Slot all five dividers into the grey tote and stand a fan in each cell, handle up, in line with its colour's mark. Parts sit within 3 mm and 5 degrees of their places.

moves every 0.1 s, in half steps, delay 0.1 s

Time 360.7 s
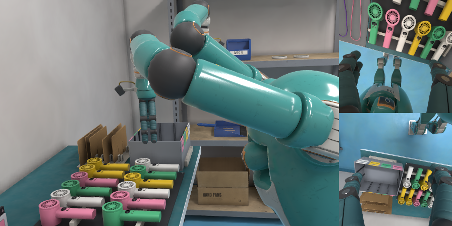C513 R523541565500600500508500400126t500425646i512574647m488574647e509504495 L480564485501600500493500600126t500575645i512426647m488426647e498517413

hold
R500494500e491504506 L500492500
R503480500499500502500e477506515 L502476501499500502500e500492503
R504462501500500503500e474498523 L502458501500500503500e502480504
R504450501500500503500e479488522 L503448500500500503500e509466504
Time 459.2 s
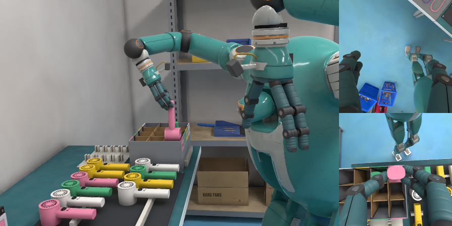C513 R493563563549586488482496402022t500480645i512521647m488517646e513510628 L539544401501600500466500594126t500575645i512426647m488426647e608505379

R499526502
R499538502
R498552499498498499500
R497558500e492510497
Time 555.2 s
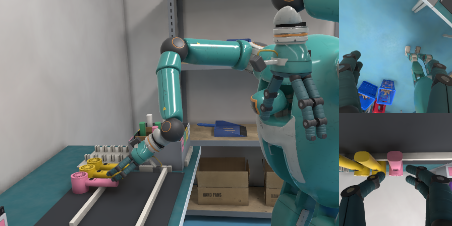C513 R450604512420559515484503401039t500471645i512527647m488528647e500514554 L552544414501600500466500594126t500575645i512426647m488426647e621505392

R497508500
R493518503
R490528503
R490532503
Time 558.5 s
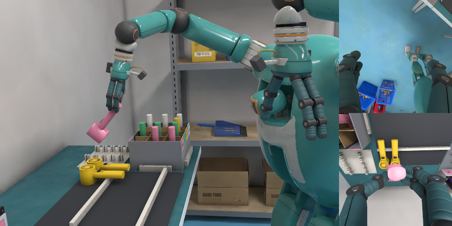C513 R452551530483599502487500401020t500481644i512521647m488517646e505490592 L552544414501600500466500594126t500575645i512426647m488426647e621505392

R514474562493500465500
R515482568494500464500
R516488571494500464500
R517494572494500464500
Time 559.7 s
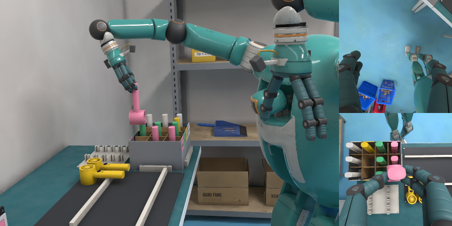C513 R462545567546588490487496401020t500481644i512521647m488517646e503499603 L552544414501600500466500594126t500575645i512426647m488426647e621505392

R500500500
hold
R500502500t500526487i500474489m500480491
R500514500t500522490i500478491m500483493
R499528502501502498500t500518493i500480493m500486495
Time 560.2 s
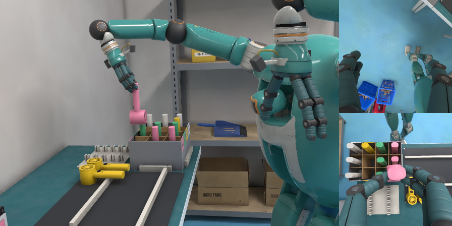C513 R462545567547588490487496401020t500481644i512521647m488517646e503499603 L552544414501600500466500594126t500575645i512426647m488426647e621505392

R499540502501504498500t500516494i500482493m500488496
R499548502500504500500t500514495i500483494m500489496
R499544502t500514495m500491497
R499536502500502500500t500513495
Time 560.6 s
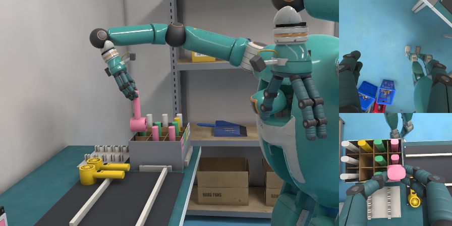C513 R462555568547588490485497401021t500480645i512521647m488517646e502504605 L552544414501600500466500594126t500575645i512426647m488426647e621505392

R500530500i500484494m500492497
R500524500t500512496
R500512500m500493498
Ri500485495
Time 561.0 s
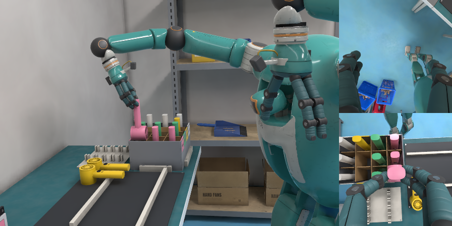C513 R462561568547588489484497401021t500480645i512521647m488517646e502506606 L552544414501600500466500594126t500575645i512426647m488426647e621505392

hold
hold
R500508500499502502500t500512496m500494498e503492502
R501518498i500486495e504496505
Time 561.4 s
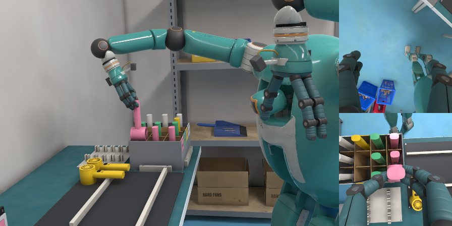C513 R462562568547588489484496401022t500480645i512521647m488517646e502505606 L552544414501600500466500594126t500575645i512426647m488426647e621505392

R500522500
R499526502
R498538499
R500550500
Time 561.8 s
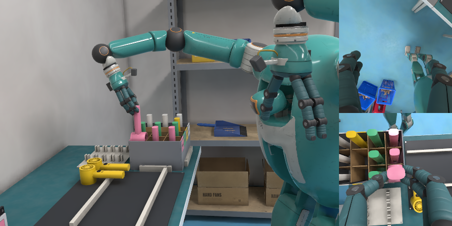C513 R461568567546588488483496402022t500480645i512521647m488517646e502508607 L552543414500600500466500594126t500575645i512426647m488426647e621505392

R499556502500500497500
R497556500
R497552500
R499542502
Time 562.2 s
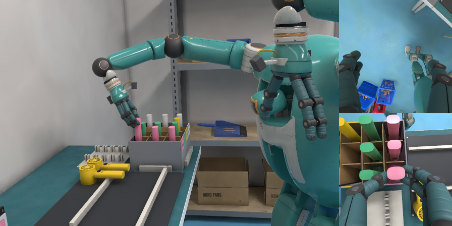C513 R461581568548587488483496402022t500480645i512521647m488517646e500514606 L552544414501600500466500594126t500575645i512426647m488426647e621505392

R500528500
R500516500
R500506500
hold
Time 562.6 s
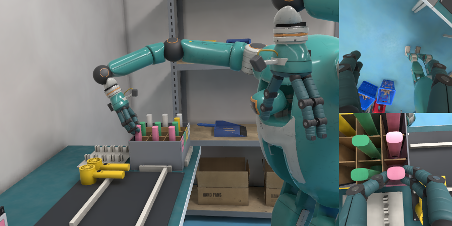C513 R461585568547587488483496402022t500480645i512521647m488517646e500517606 L552543414501600500466500594126t500575645i512426647m488426647e621505392

R500500500
hold
Rt500509497i500489496m500496499
R500502500t500503499i500496499m500499500
R500504500t500499500i500501500m500501500
Rt500498500i500502500m500502500
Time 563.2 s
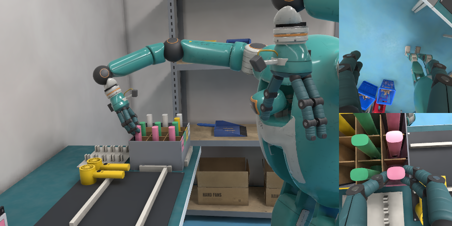C513 R461585568547587488483496402023t500479645i512522647m488517646e500517606 L552544414501600500466500594126t500575645i512426647m488426647e621505392

Rt500497500i500503500m500504500
Rt500496500i500504500m500505500
R500498500t500494500i500505500m500508500
R500492500t500496500i500503500m500507500e501490496
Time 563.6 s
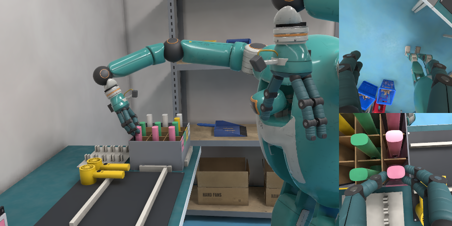C513 R461586568547587488483496402030t500475646i512525647m488521647e500517606 L552544414501600500466500594126t500575645i512426647m488426647e621505392

R500484500
R500468500t500499500
R500458497
R498450489503500510500
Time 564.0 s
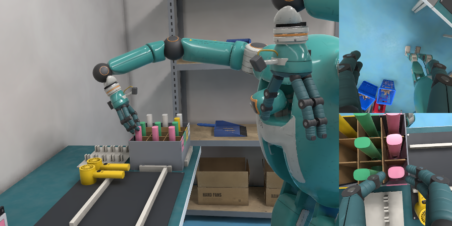C513 R461580568547587488483496402038t500472646i512527647m488527647e500513606 L552544414501600500466500594126t500575645i512426647m488426647e621505392

R496456478505500521500
R497480470506500529500
R496506468507500532500
R496516465508500533500e512474511
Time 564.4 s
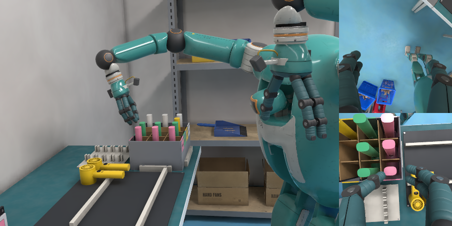C513 R460574562532594492484497401038t500472646i512527647m488527647e503506610 L552543414501600500466500594126t500575645i512426647m488426647e621505392

R494516464507500535500e511472505
R496516465507500535500
R496514465507500535500
R496520465507500535500
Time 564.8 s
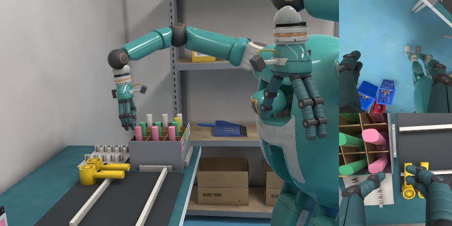C513 R459578555506600497484498401038t500472646i512527647m488527647e505501610 L552543414500600500466500594126t500575645i512426647m488426647e621505392

R495516462507498535500
R497516463507498535500
R496516465507500535500
R496518465505500534500e493486468
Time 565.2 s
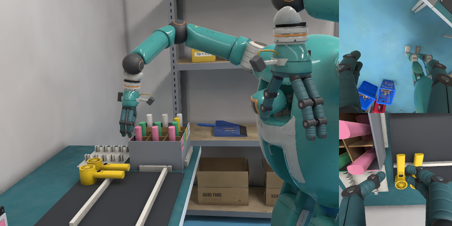C513 R457582547479598503485500401038t500472646i512527647m488527647e504499606 L552544414501600500466500594126t500575645i512426647m488426647e621505392

R494518464505500534500e491490461
R496518465508500533500
R496518465507500535500
R496524465507500535500
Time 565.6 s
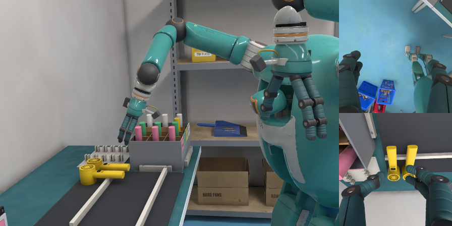C513 R456586539455589508485501401038t500472646i512527647m488527647e502498597 L552543414500600500466500594126t500575645i512426647m488426647e621505392

R495526466507500535500
R493536468509500536500
R495546472507500535500e481540427
R496554475507500532500e484548429
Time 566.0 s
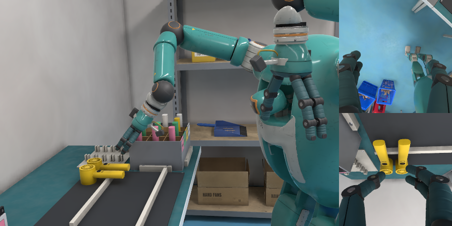C513 R454593532434574512484503401038t500472646i512527647m488527647e498505582 L552544414501600500466500594126t500575645i512426647m488426647e621505392

R497558480507500527500
R498544486505498521500
R500530493501498513500
R500514497501500506500
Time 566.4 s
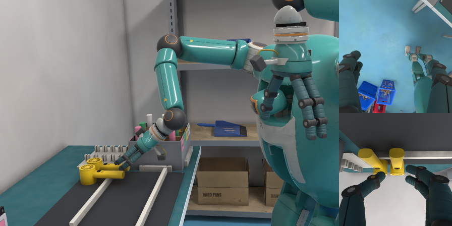C513 R453603528421560514484503401038t500472646i512527647m488527647e496515572 L552544414501600500466500594126t500575645i512426647m488426647e621505392

hold
hold
hold
R497508500t500498500i500501500m500502500
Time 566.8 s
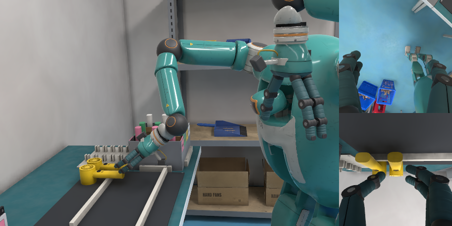C513 R453604528420559515484503401038t500472646i512527647m488527647e496516571 L552543414501600500466500594126t500575645i512426647m488426647e621505392

R492516501
R489526502
R487530501
R490528500
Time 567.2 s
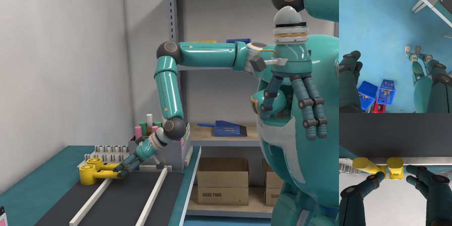C513 R451609528420559515484503401041t500470646i512528647m488529647e496520571 L552544414501600500466500594126t500575645i512426647m488426647e621505392

R494520501
R497510500
R499504502
hold
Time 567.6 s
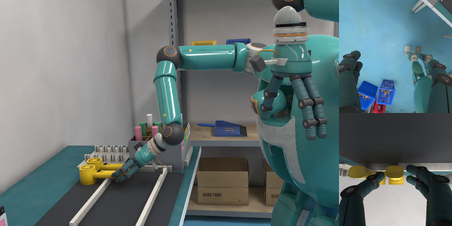C513 R450612528420559515484503401041t500470646i512528647m488529647e495522571 L552543414501600500466500594126t500575645i512426647m488426647e621505392

hold
R500500500t500504500i500495500m500496500
R500502500t500512500i500487500m500488500
Rt500512500m500488500
Rt500511500i500494500m500488500
